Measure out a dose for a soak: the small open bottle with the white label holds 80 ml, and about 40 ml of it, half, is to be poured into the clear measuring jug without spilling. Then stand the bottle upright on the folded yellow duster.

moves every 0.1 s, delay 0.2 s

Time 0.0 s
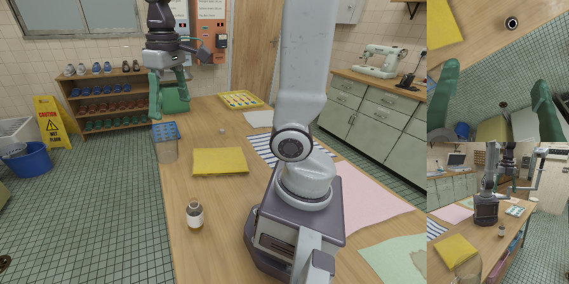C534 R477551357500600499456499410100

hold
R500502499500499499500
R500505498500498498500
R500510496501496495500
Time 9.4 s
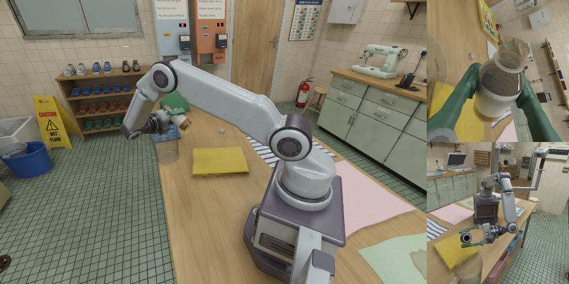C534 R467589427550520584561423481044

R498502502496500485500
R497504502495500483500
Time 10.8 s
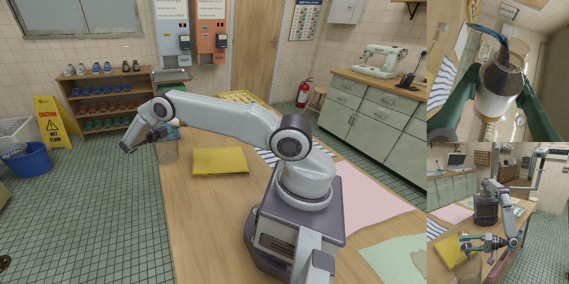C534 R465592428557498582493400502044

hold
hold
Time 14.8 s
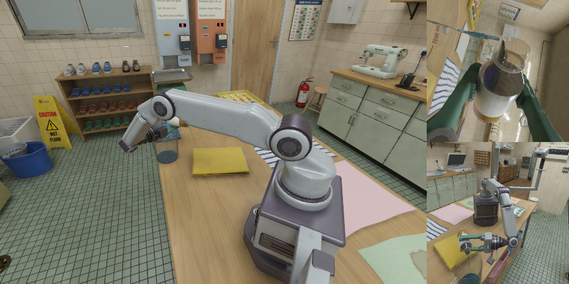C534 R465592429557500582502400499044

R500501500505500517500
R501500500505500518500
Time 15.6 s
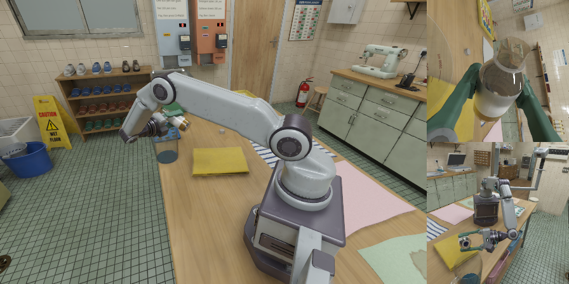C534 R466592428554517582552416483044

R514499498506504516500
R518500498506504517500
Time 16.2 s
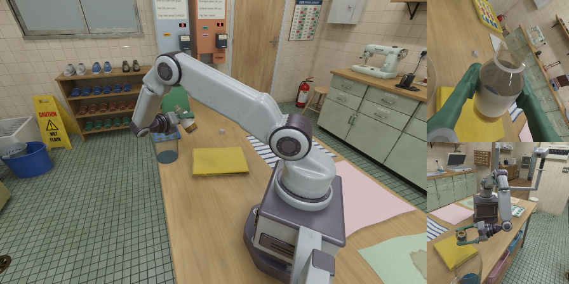C534 R477592427553525581576444467044

R533512496507505515500
R533516495507505515500
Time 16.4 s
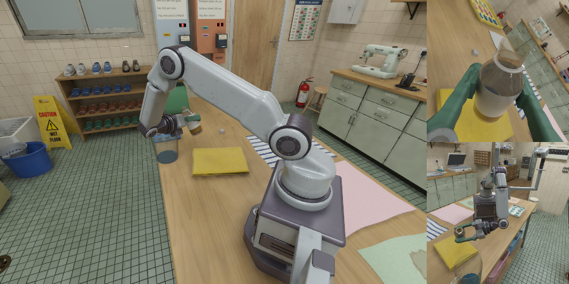C534 R483593427553528580581456462044

R533519496507505514500
R533522496507505513500
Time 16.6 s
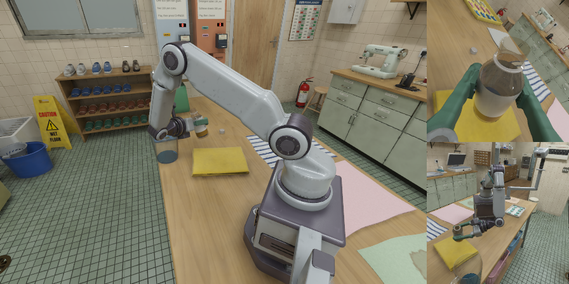C534 R490596426552529580584467457044

R531527496507504513500
R528531497507504512500
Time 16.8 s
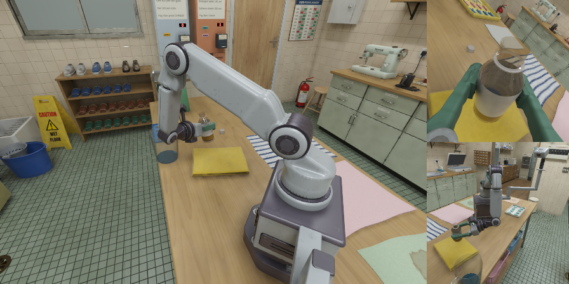C534 R498601425552530580585478453044

R523536497506503510500
R518538498504502508500
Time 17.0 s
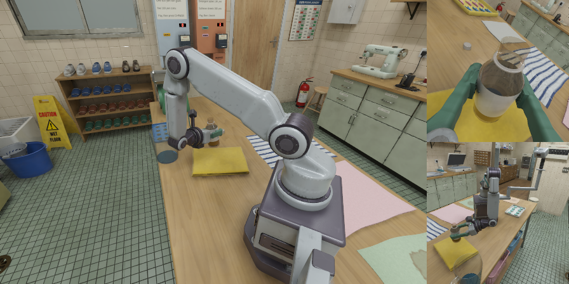C534 R504607424551530580586489450044

R510532498
R505523499
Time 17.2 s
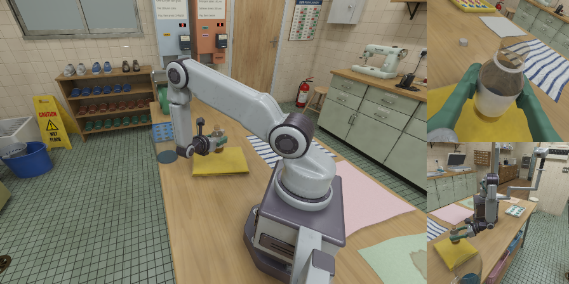C534 R509615424551530581585497448044

R501514500
R500507500
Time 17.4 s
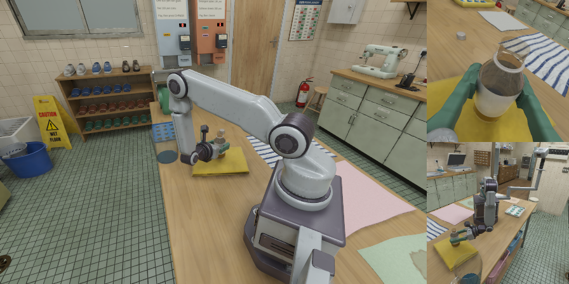C534 R511622424550531581585499447044

hold
R500502500
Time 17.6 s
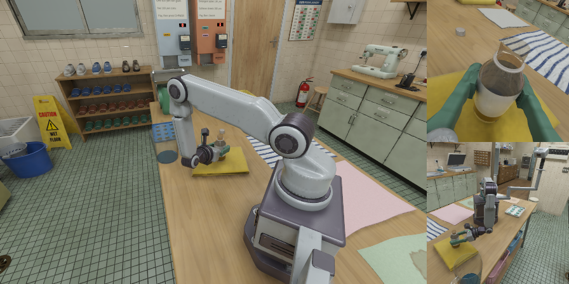C534 R511624424550531581585499447044

hold
R500502500500500500500
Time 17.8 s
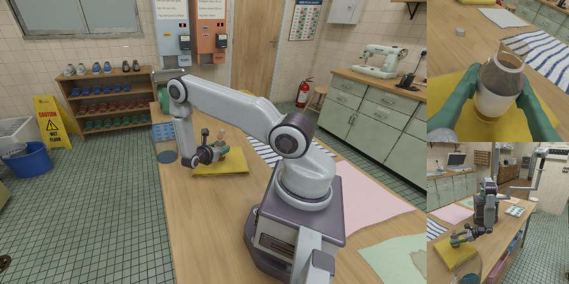C534 R511624424550531581585500447044

hold
hold
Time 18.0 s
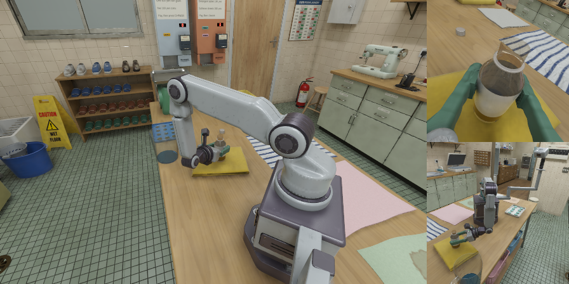C534 R511624424550531581585500447044

R500502500500500500540
R500502500500500500540
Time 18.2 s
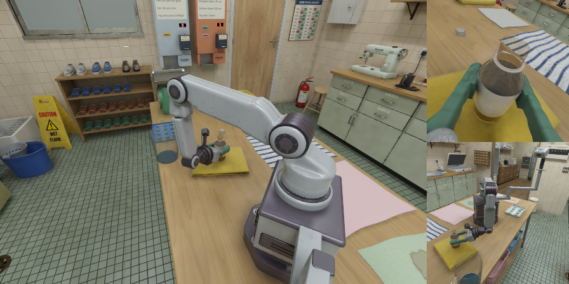C534 R511624424550531581585500447044

R500500500500500500540
R500500500500500500535
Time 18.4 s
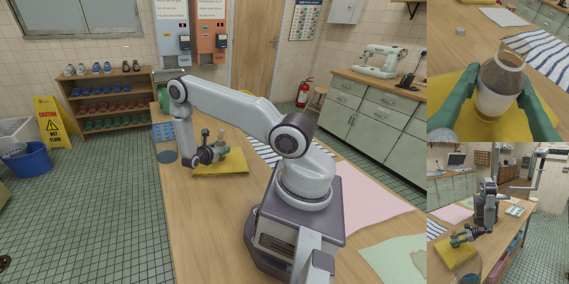C534 R511625424550531581585500447056

hold
hold
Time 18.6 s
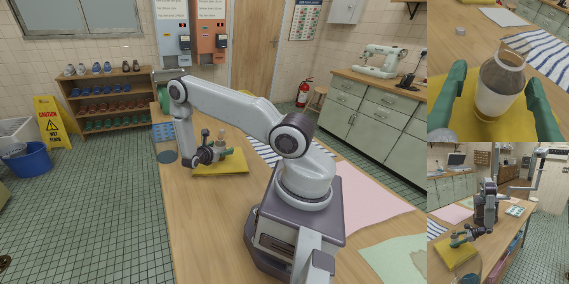C534 R511625424550531581585500447084

hold
hold
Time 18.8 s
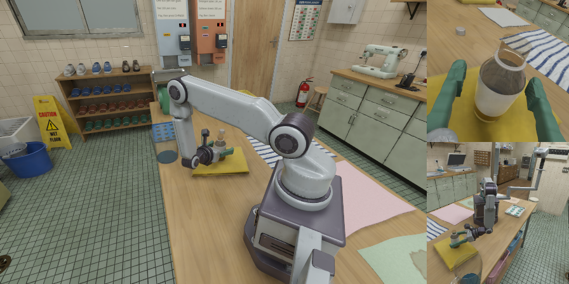C534 R511625424550531581585500447084

hold
hold
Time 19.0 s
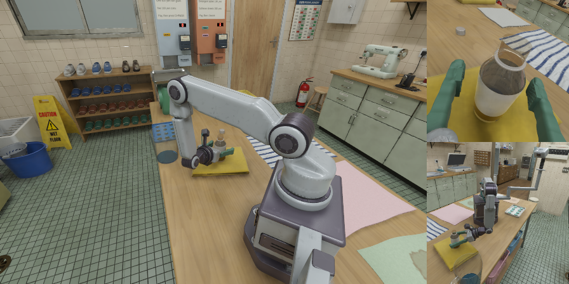C534 R511625424550531581585500447094

R498499497
R495497492
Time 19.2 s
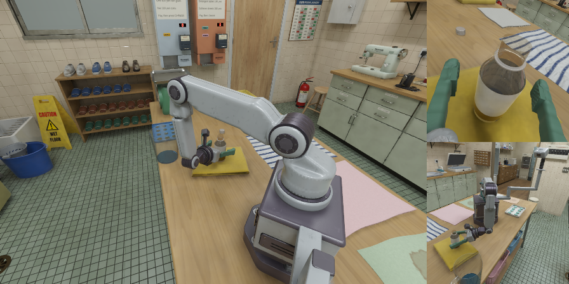C534 R511625424550531581585500447100

R489491483
R483484475
